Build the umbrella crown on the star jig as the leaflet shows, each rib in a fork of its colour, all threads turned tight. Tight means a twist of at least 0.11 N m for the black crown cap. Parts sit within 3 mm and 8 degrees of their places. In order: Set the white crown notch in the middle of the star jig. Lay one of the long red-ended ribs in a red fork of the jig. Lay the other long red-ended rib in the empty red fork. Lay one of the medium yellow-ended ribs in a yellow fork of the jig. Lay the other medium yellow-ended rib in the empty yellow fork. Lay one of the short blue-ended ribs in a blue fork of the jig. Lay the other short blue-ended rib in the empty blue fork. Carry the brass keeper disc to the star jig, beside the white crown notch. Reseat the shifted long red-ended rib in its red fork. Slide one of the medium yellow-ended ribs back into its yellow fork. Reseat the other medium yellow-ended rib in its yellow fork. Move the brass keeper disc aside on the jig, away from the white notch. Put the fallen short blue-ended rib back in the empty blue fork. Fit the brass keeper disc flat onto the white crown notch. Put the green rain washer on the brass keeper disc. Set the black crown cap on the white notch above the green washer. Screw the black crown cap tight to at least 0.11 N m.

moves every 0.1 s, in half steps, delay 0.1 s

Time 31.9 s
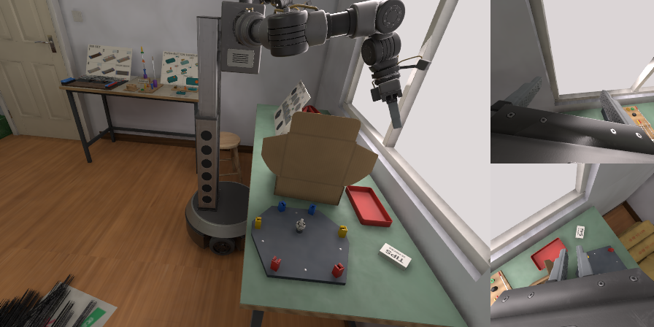C531 R614559415538586466455484412018e532505431 L617514672592534482474521406110e520475737

R560490608501486504500e567446532
R560510611503486503500e566460533
R554532608504484501500e561482532
R548550603504484501500e560502530
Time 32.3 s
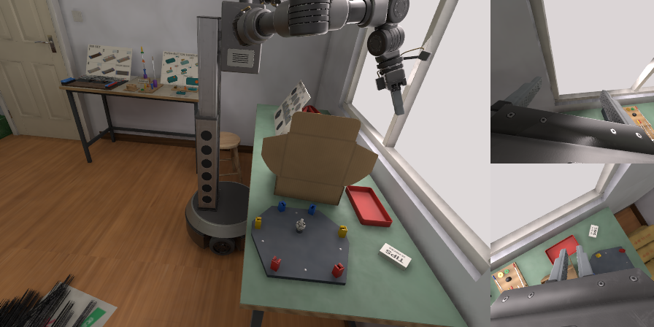C531 R626559438539587470464484408018e546497438 L617514672592534482474520406110e520475737

R542564597504484499500e553516526
R540574597504484496500e547526523
R532582596506484494500e544530523
R527586593506484494500
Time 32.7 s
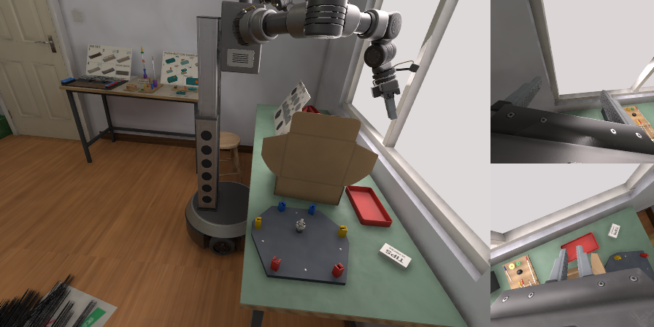C531 R635573458543587477475487404018e557501444 L617514672592534482474521406110e520475737

R520590586506486494500
R513594585507486493500
R507594582507488493500
R503596583504490493500
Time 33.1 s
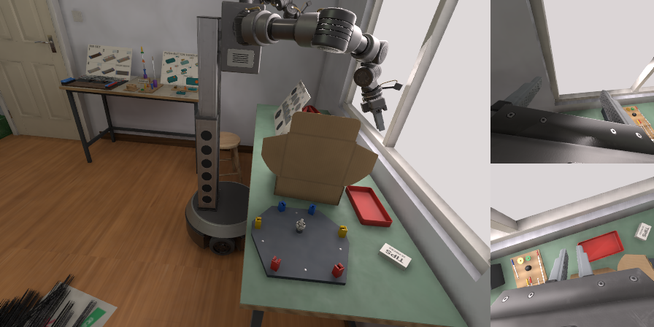C531 R639592477548586485484491402018e565511449 L617514672592534482474521406110e520475737

R496596585504490493500
R490594585504490493500e529560531
R483590584506492491500e526558534
R477588584504494493500
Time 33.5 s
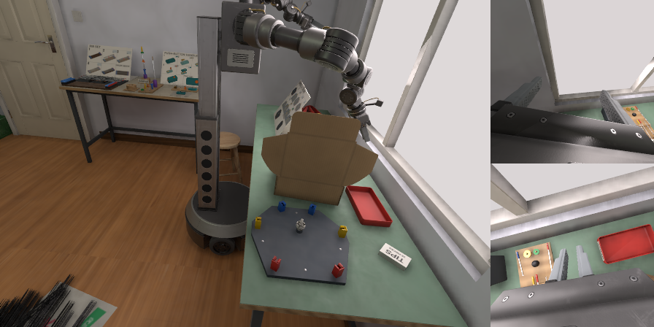C531 R638612494553584491491495401018e572524456 L617514672592534482474521406110e520475737

R470588585506496494500
R467584583506496494500
R471582570
R478578551501498496500
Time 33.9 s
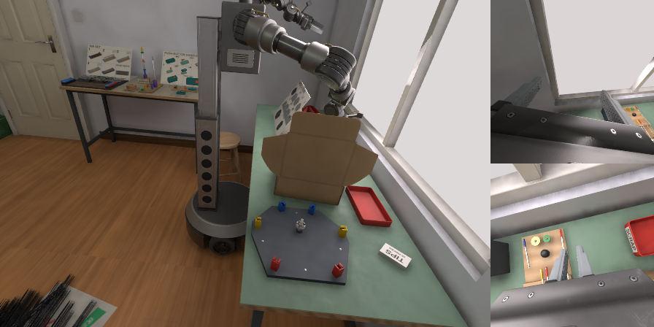C531 R632630512557582495494498400018e576538465 L617514672592534482474521406110e520475737

R488562530e506542528
R495542511501500499500e503524517
R499520501
hold
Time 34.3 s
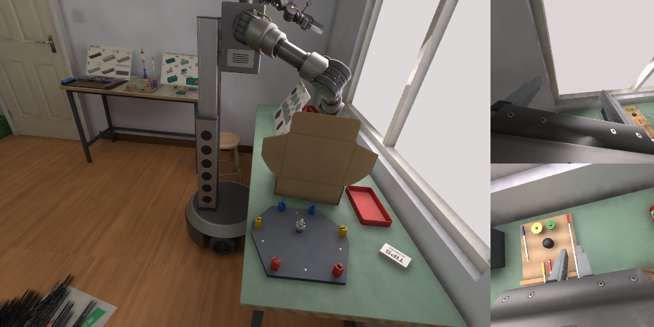C531 R630642517558581496494499400018e577545469 L617514672592534482474521406110e520475737

hold
hold
R500520500
R499540501501500501500
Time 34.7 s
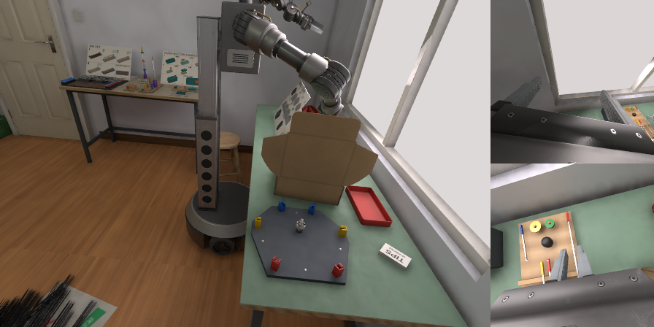C531 R630642517558581496494499400018e577545470 L617514672592534482474521406110e520475737

R497544500
R499534501
R500524500
R500514500
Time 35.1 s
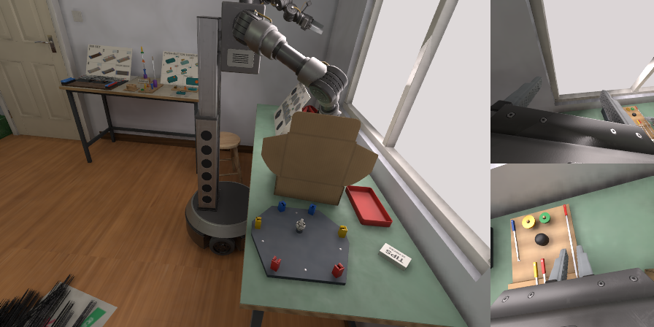C531 R630651517557582496494500400018e576550472 L617514672592534482474521406110e520475737

R500506500
hold
hold
R500498500501502499482
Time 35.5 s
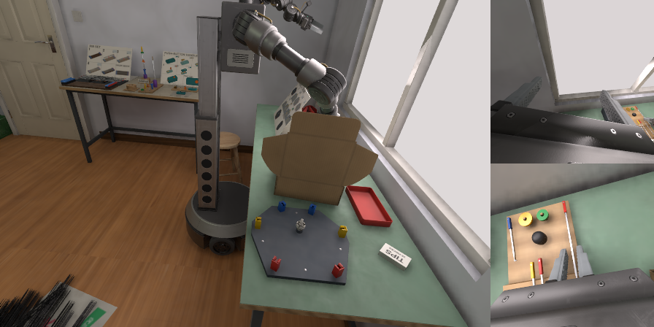C531 R630652517557582496494500400018e576551472 L617514672592534482474521406110e520475737

hold
R499500499500500500500
hold
hold
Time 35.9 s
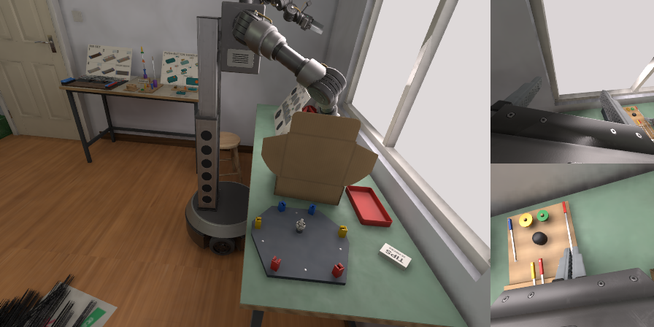C531 R630652517558582496493500400003e576551472 L617514672592534482474521406110e520475737

R500500500
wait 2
R500486500
R499468499
R494444494501504501500
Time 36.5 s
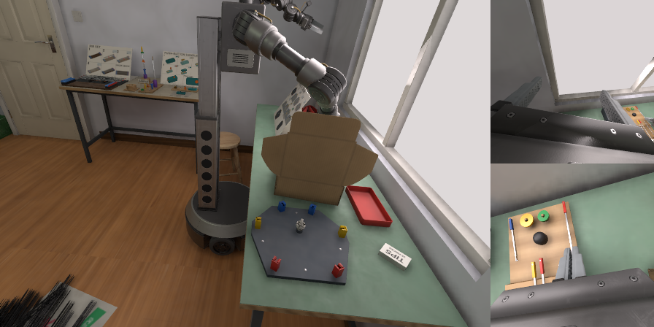C531 R630649517558582496494500400003e576549471 L617514672592534482474521406110e520475737

R487428487501508504500e498456470
R476412471503514508500e494444460
R465406452504522510500e488438455
R467400440507526507500e478436451
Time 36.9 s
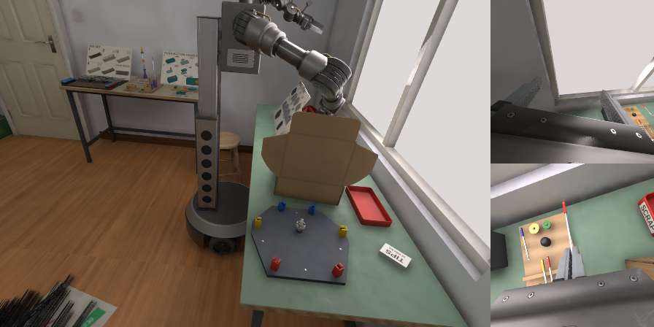C531 R625632511554584493484502401003e574538463 L617514672592534482474521406110e520475737

R475396431509528503500e471432447
R485396424507528498500e465434447
R492394420508526494500e453434446
R499394418508526491500e445438444
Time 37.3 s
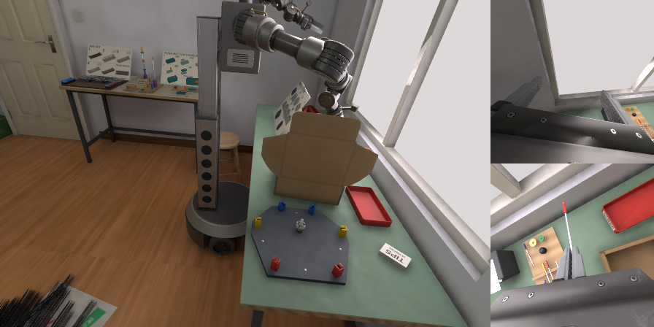C531 R621610497553584488466509406003e566524451 L617514672592534482474521406110e520475737

R504394415508524489500e437438444
R510398415507522487500e434448450
R510400412507522487500
R510406412508522489500
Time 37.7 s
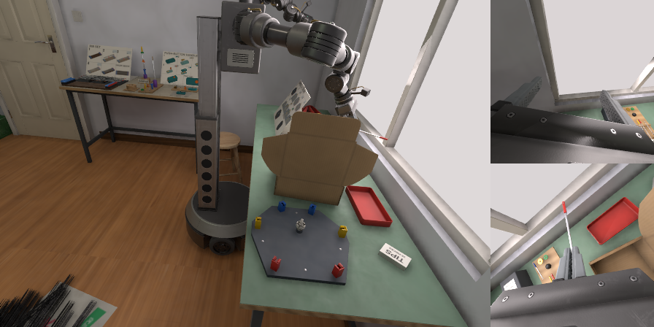C531 R622588479558580484452518414003e552513440 L617514672592534482474521406110e520475737

R513410412508522489500
R514412408505522489500
R513416401505524489500
R510424395506524491500
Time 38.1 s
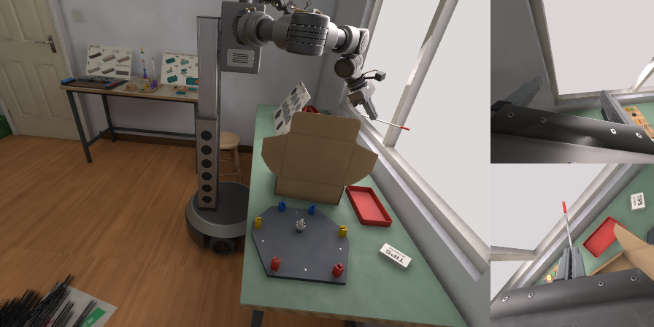C531 R625570459561576478440526424003e538509433 L617514672592534482474521406110e520475737

R508434391504524493500
R504446384503524494500
R498462378500526497500
R490484376499526501500
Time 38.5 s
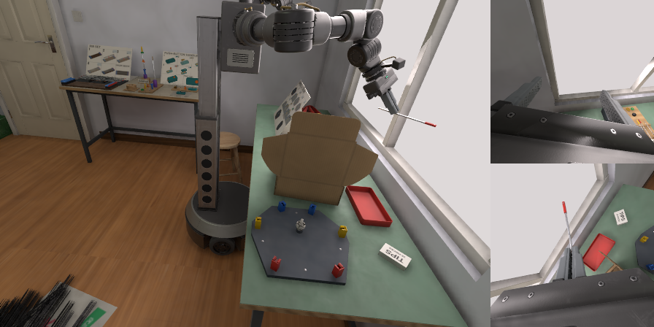C531 R625558435559575470429531437003e530508430 L617514672592534482474521406110e520475737

R484506376496526504500e482500496
R476532379496524507500e482504496
R467550387494522509500
R458568397493520510500
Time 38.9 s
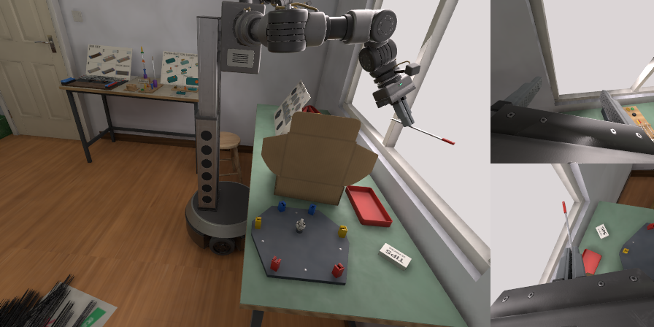C531 R620563410549577459418526449003e526509429 L617514672592534482474521406110e520475737

R452580406492516511500
R446588417492514511500
R444590429493510510500
R437594439493508510500
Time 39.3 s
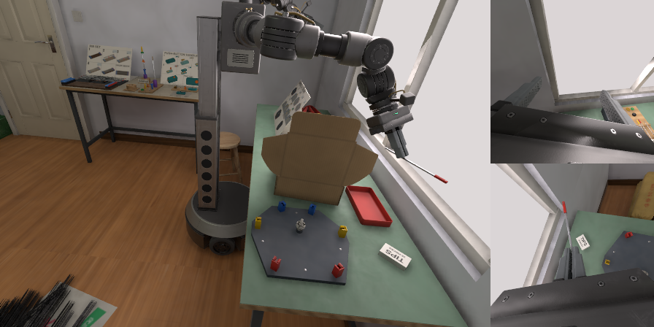C531 R610581392538578451411517457003e523513428 L617514672592534482474521406110e520475737

R433596449493506510500
R429596459494504509500
R423596467493502507500
R418596476494500506500
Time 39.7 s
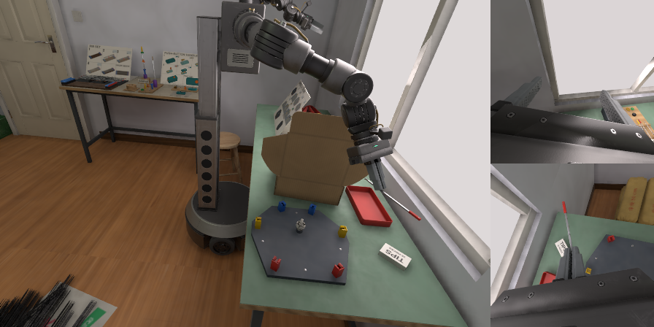C531 R595601383532578446409509460003e518518427 L617514672592534482474521406110e520475737

R415596487494498506500
R409594498496498507500
R408590508496496507500
R411584514496496504500
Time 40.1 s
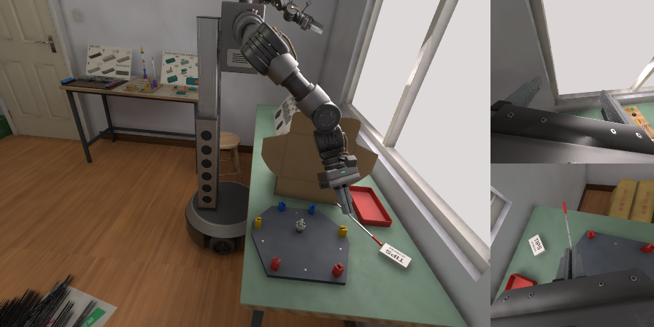C531 R577621382529577443409503458003e513521427 L617514672592534482474521406110e520475737

R421578515496496504500
R445570511
R470560507
R489554503
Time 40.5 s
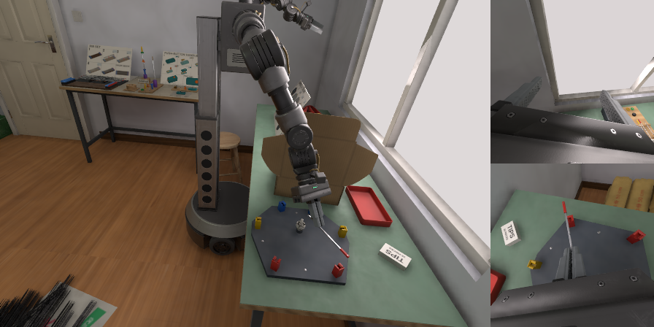C531 R564635384528577442410500457003e515525428 L617514672592534482474521406110e520475737

R497548503
R500536503
R499522501
R499510499
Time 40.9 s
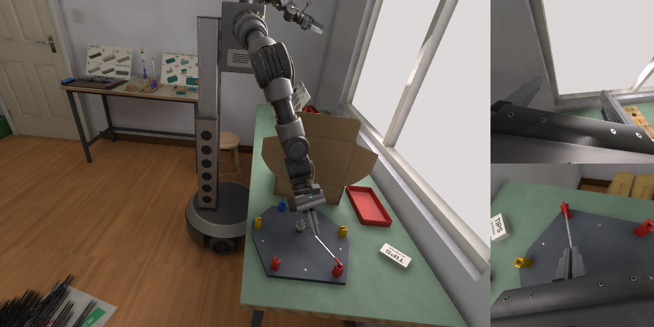C531 R564643384528577442410500457003e520531429 L617514672592534482474521406110e520475737

hold
R501500501
hold
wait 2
R499500501
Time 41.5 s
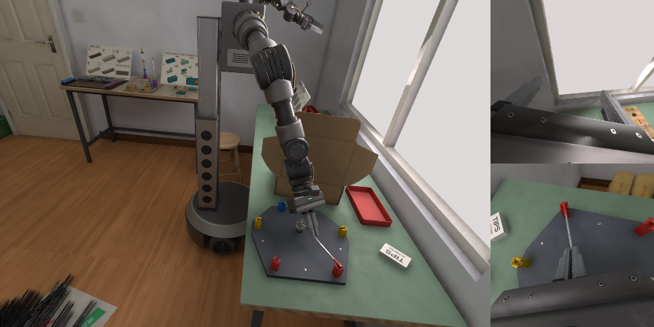C531 R564644384528577442410500457003e520531429 L617514672592534482474521406110e520475737

R497500506499498499500
R497504506
R499508504
R500512500
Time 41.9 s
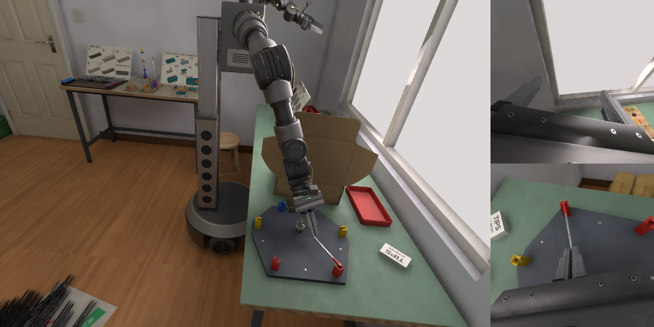C531 R564645385529576442410501456003e520531430 L617514672592534482474521406110e520475737

R500512500
R500508500
R500504500
hold
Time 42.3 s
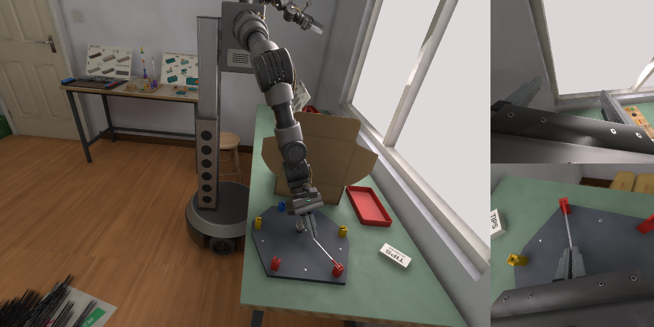C531 R564646385529576442410501456003e521533430 L617514672592534482474521406110e520475737

hold
hold
R500500500500500500512
hold
hold
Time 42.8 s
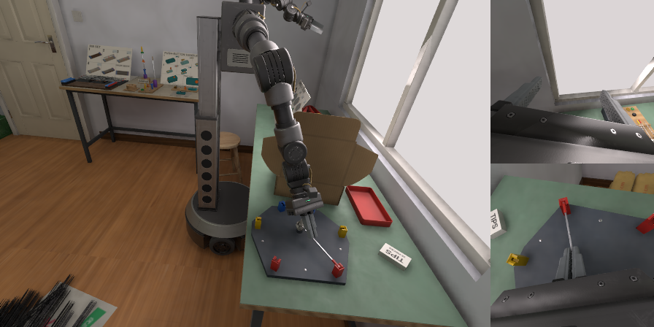C531 R564646385529576442410501456005e521533430 L617514672592534482474521406110e520475737

hold
R500492500
R500480500
R504458499
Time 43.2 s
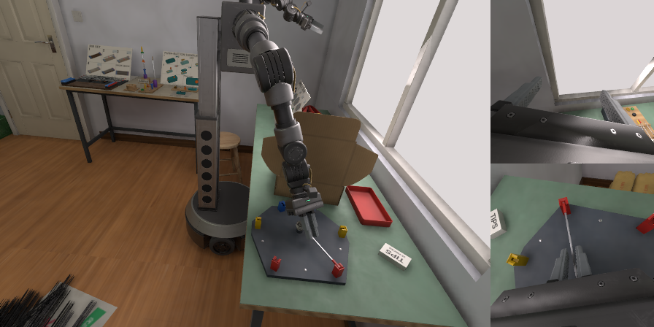C531 R564646385529576442410501456015e520532430 L617514672592534482474521406110e520475737

R511436497
R525420494501500501497
R547412489
R565408488500502500500
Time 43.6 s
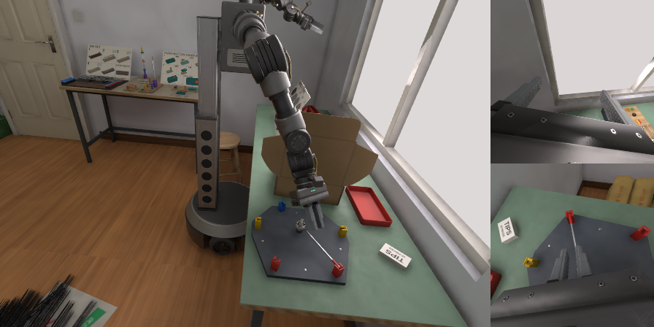C531 R567632384529577442410500456015e513523427 L617514672592534482474521406110e520475737

R572408486500502497500
R578404489
R576402490501498496500
R578402500500496494500
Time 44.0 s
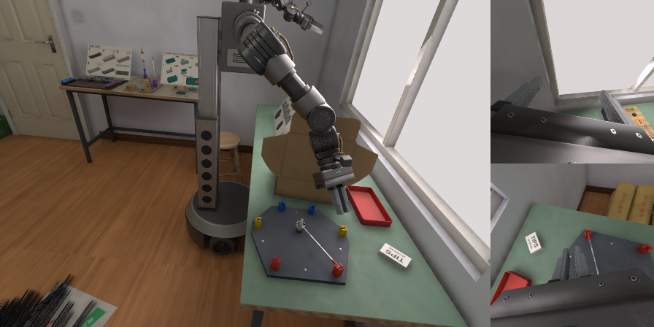C531 R583612382530576443410502456012e513519427 L617514672592534482474521406110e520475737

R578402506500496494500
R584402517500494494500
R584408526499492496500
R585412538499488496500
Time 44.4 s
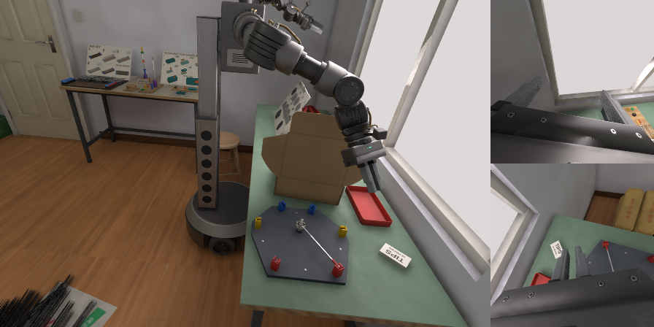C531 R599591384535575444412506452012e518517427 L617514672592534482474521406110e520475737

R587418548500486497500
R586426561500486497500e558480512
R586434572500484497500
R583444581500480500500
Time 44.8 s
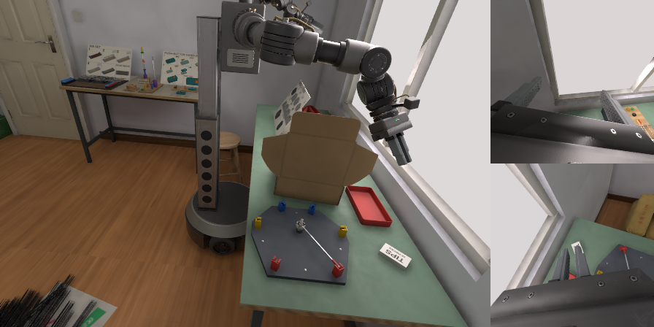C531 R617575395542574448418508444012e529513430 L617514672592534482474521406110e520475737

R579458591501478501500
R574472602501478501500
R567486609500476503500
R557498614501476504500
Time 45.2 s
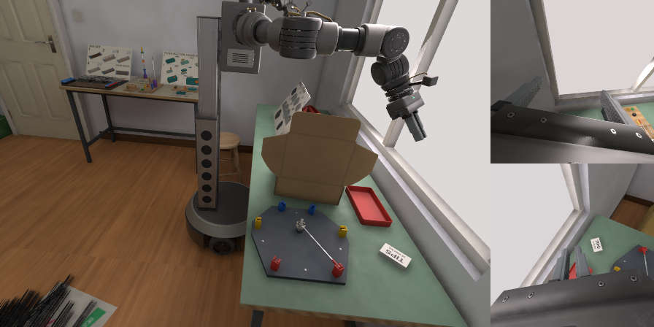C531 R634567415549575456427508432012e541511434 L617514672592534482474521406110e520475737

R547510615501476504500
R534524617501476504500e546498522
R524536618501476504500
R512544617501478504500
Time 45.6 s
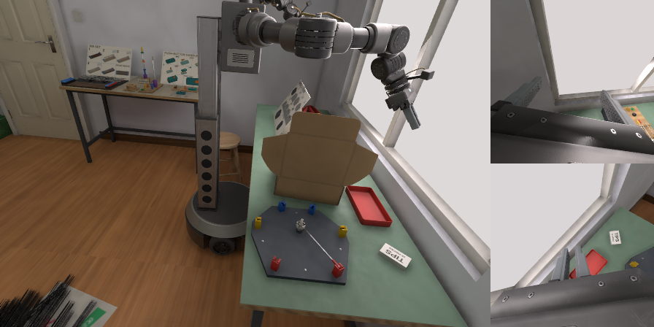C531 R643570439554577465440506420012e551511439 L617514672592534482474521406110e520475737

R502552616503478506500
R492558615503478506500
R483564612502478507500
R473568611502480507500
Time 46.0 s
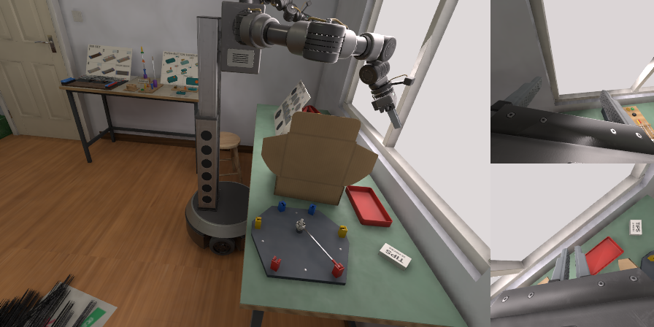C531 R643581463556579475453505412012e558516444 L617514672592534482474521406110e520475737

R466570607502480507500e531524525
R460572604500482506500
R455572598500484506500
R449572595502484507500
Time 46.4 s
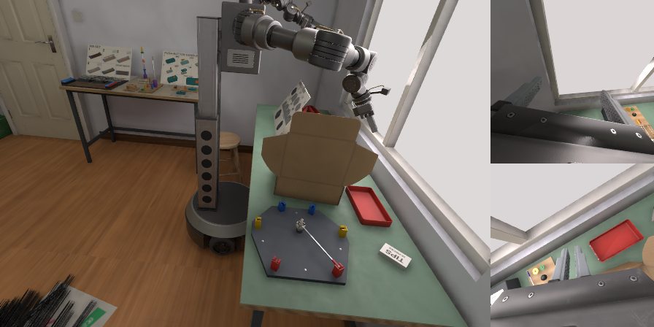C531 R636596485555581482466503406012e565522450 L617514672592534482474521406110e520475737

R445572594502484507500
R439574594500484506500
R435574593500484506500
R432572590499484507500
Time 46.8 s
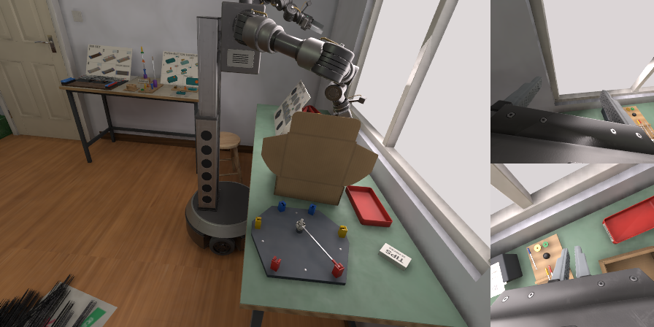C531 R624611505553584488477502403012e572533458 L617514672592534482474521406110e520475737

R429570587499486507500e535550562
R429570587499486507500
R426570585499486507500
R435570573499488507500
